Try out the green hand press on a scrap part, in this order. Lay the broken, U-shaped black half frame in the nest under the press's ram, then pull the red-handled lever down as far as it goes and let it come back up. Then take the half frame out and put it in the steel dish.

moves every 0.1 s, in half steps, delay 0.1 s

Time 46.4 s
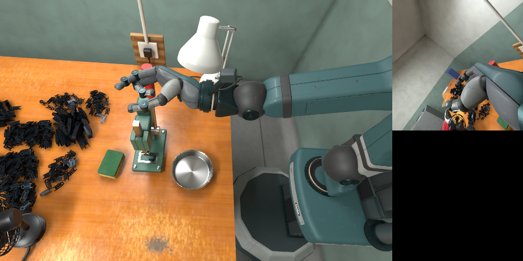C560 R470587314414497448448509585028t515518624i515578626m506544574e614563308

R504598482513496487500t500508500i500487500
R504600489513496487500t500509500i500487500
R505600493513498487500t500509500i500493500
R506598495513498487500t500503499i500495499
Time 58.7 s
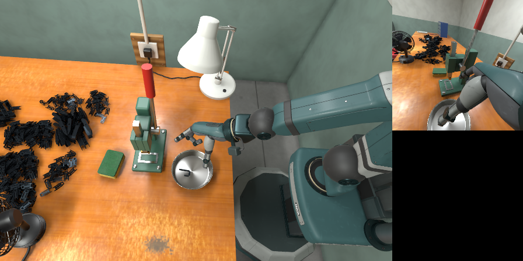C560 R501654319461585465427494568072t515487623i515605624m506544574e617563308

done
